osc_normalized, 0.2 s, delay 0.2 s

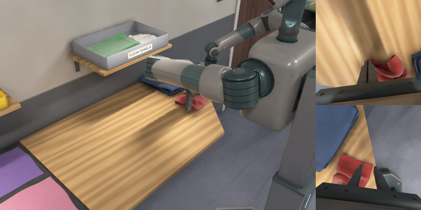R 564 -336 58, 5 2 -100, -89 -45 -5, 41. L 547 -144 34, 5 -1 -100, 96 -29 5, 3. Base. Camera -299 1010 1015, 56 -61 -56, -73 -68 0

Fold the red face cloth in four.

[-0.018, 0.012, -0.052, 0.001, 0.002, -0.056, 0.35, 0.000, 0.000, 0.000, 0.000, 0.000, 0.000, 1.00, 0.000, 0.000, 0.000]
